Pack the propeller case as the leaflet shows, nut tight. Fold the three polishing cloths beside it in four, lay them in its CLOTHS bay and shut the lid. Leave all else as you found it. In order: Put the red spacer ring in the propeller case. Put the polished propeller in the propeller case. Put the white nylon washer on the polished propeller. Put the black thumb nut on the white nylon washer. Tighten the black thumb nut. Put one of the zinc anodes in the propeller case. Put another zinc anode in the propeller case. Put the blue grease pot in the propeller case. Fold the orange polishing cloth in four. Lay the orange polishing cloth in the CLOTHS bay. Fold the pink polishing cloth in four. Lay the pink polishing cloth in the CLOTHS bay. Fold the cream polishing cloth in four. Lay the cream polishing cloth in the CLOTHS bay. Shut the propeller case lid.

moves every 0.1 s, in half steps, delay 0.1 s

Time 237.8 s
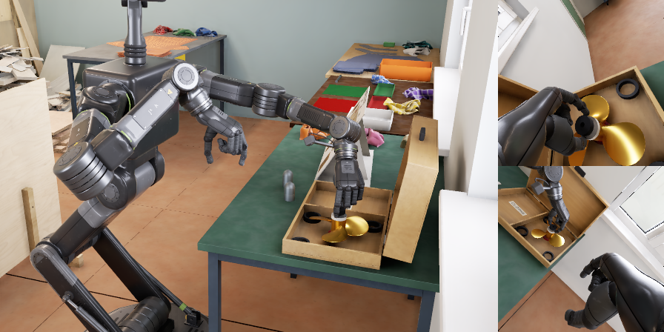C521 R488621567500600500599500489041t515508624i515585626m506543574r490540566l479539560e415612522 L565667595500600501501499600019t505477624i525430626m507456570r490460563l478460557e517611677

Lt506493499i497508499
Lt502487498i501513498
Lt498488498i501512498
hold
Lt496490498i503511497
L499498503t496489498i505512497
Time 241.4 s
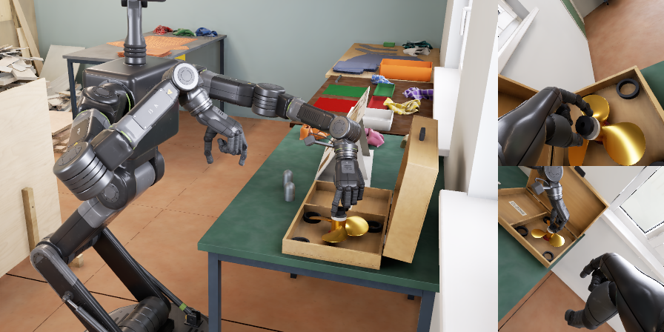C521 R488621567500600500599500489041t515508624i515585626m506543574r490540566l479539560e415612522 L565667595500600501500499600009t496471625i534437626m507456570r490460563l478460557e517611676

Lt518509500i482492500
Lt517506500i484496500
Lt511499500i491502500
Lt505492499i498509499
Lt501487498i501513498
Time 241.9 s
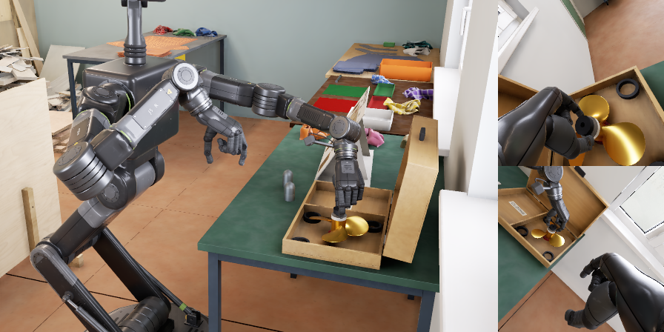C521 R488621567501600500599499489041t515508624i515585626m506543574r490540566l479539560e415612522 L565667595500600501501499600020t517479624i515430625m507456570r490460563l478460557e517611676

Lt498489498
Lt497490498i502511498
Lt496489498i503511498
Lt495488498i505511497
Lt494487498i506512497
Lt493486498i506513497
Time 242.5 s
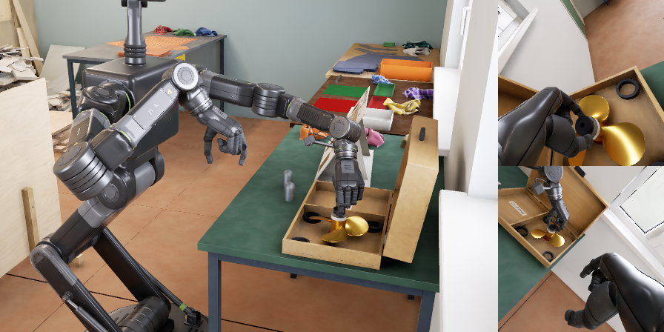C521 R488621567501600500599499489041t515508624i515585626m506543574r490540566l479539560e415612522 L565667595500600501501499600016t513476624i517433626m507456570r490460563l478460557e517611676

Lt494485498i505514497
Lt496484498i503515497
Lt499484498i501514497
Lt496496500i504504500
Lt495500500i504500500
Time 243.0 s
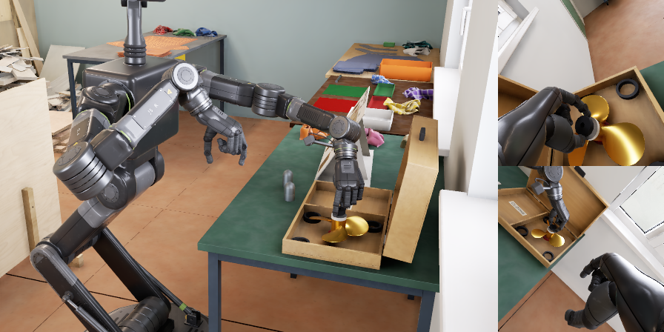C521 R488621567501600500599499489041t515508624i515585626m506543574r490540566l479539560e415612522 L565667595500600501500499600008t501470624i530438626m507456570r490460563l478460557e517611676

Lt495502500i503498500
Lt499505500i499496500
Lt508508500i492492500
L497498503t517509500i485491500
Lt519507500i482493500
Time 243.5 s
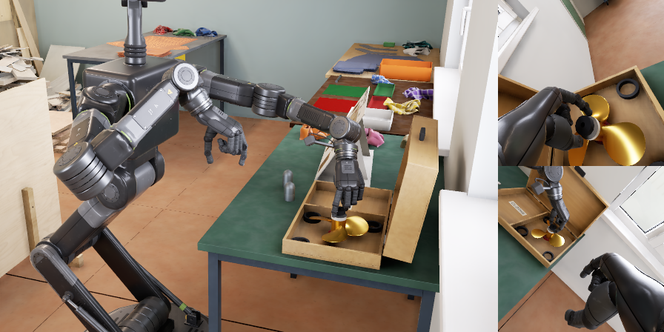C521 R488621567500600500599500489041t515508624i515585626m506543574r490540566l479539560e415612522 L565667595500600501501499600013t498473624i532434626m507456570r490460563l478460557e517611676

Lt514502499i488499499
Lt506495499i495507499
Lt502489498i500512498
Lt500488498i501513498
Lt498490498
